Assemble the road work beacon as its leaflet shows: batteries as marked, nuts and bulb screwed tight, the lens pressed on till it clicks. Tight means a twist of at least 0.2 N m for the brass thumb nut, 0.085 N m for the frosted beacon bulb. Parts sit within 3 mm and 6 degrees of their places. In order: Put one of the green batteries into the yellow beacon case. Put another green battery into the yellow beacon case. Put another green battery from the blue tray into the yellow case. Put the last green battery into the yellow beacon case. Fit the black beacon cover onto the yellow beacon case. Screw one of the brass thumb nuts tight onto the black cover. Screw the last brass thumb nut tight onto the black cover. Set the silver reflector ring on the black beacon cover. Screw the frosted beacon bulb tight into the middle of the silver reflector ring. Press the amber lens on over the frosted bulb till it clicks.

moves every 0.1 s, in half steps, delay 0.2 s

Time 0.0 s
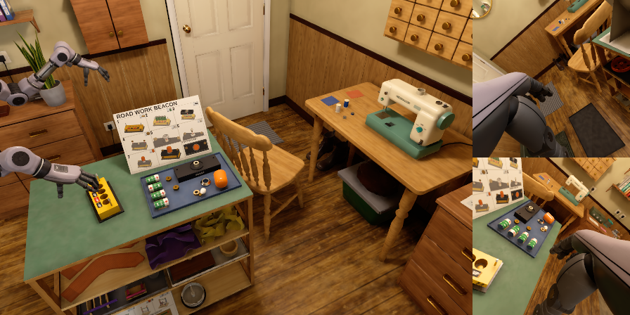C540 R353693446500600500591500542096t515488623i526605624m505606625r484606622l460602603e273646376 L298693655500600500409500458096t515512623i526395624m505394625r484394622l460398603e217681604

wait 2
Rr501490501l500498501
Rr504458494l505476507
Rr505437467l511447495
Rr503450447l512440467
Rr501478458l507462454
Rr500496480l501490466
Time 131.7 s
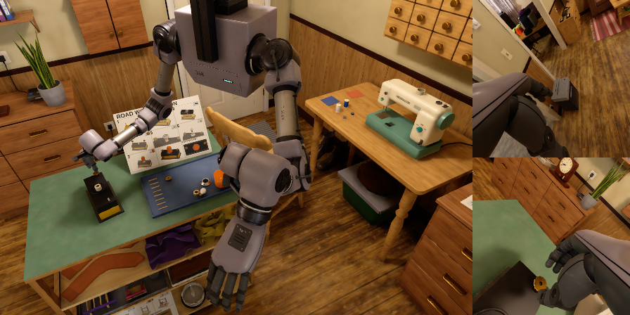C540 R329729515500600500429500570036t515521625i523573625m505572625r489540566l473538559e409678555 L492644336500600500557500582096t515512623i526395624m505394625r484394622l460398603e531650409

R555498506500460500500
R553500507500460500500
R553502505500462500500t500499500
R555504504500460500500
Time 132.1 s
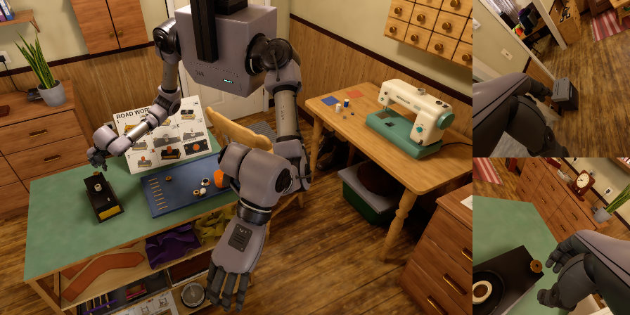C540 R340729517500600500412500548036t515521625i523573625m505572625r489540566l473538559e420678567 L492644336500600500557500582096t515512623i526395624m505394625r484394622l460398603e531650409

R555506504500460500500
R553506505498460499500
R555508504498462499500
R553508507500462500500
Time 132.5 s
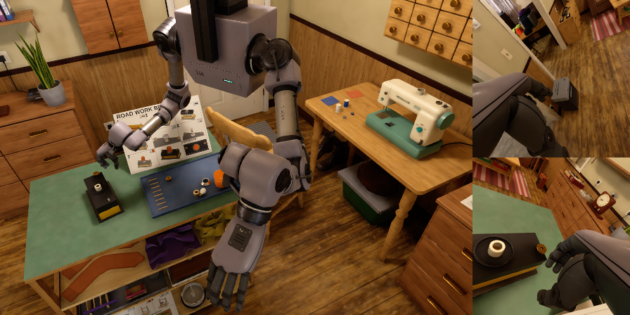C540 R352730518499600501402499521037t515521625i523573625m505572625r489540566l473538559e430676577 L492644336500600500557500582096t515512623i526395624m505394625r484394622l460398603e531650409

R553508505500462500500m500501500
R553510507499460498500
R553510505498460499500
R553510505498460501500
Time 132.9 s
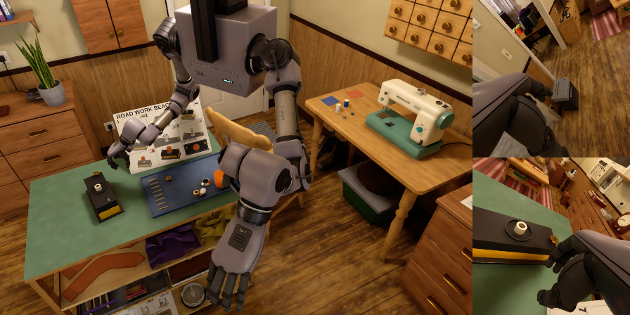C540 R363731519500600501400500493037t515521625i523573625m505573625r489540566l473538559e439672585 L492644336500600500557500582096t515512623i526395624m505394625r484394622l460398603e531650409

R555512504500462500500
R555514506499462498500
R555512504498460499500i500501500
R553512507498460499500
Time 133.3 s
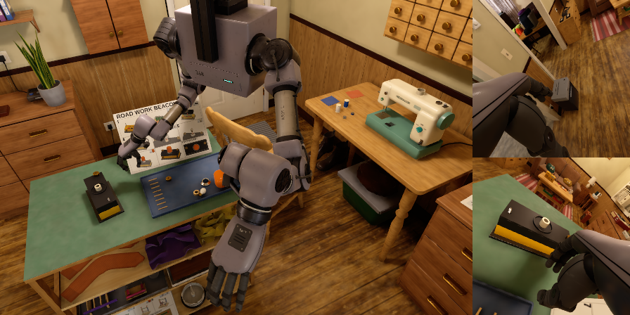C540 R374734520499600501406500465037t515521625i523573625m505573625r489540566l473538559e448667592 L492644336500600500557500582096t515512623i526395624m505394625r484394622l460398603e531650409

R553514505500460500500
R553516505500460500500
R555516504499462498500
R555518506499462498500
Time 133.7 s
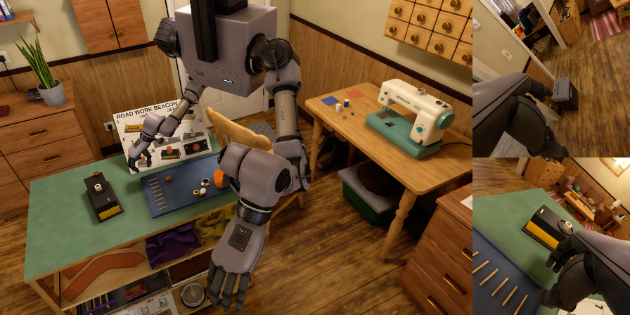C540 R385736521499600501420500440038t515521625i523574625m505573625r489540566l473538559e454663596 L492644336500600500557500582096t515512623i526395624m505394625r484394622l460398603e531650409

R553520505499460498500t500499500
R553522507499460498500
R553522505499460498500
R555524504499462498500
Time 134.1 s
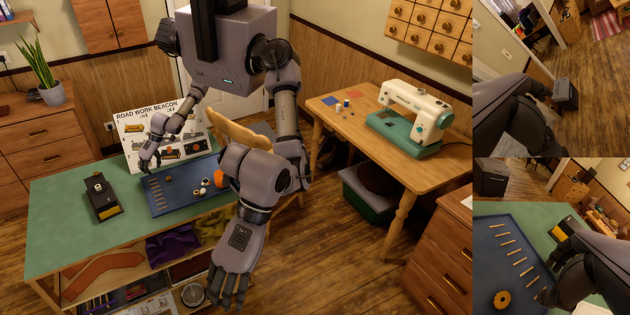C540 R397740522500600500441500420038t515520625i523574625m505573625r489540566l473538559e459659598 L492644336500600500557500582096t515512623i526395624m505394625r484394622l460398603e531650409

R550522503500464500500
R532514504500476500500
R513506503
R500500500499498498500
